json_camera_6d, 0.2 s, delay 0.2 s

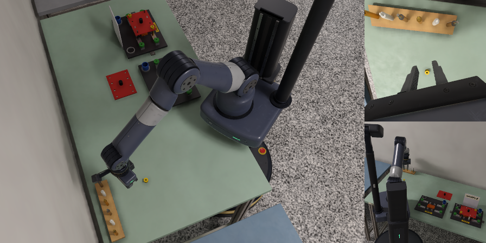R -209 220 1259, 1 50 87, -71 -61 35, 33. Base. Camera 2134, -1 -50 -87
{"arm": {"position": [-0.209, 0.220, 1.259], "rotation": [-0.705, 0.619, -0.348, -0.710, -0.609, 0.354], "gripper": 0.033}, "base": [0.000, 0.000, 0.000]}

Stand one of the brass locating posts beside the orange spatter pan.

{"arm": {"position": [-0.265, 0.256, 1.238], "rotation": [-0.870, 0.427, -0.248, -0.494, -0.753, 0.436], "gripper": 0.029}, "base": [0.000, 0.000, 0.000]}
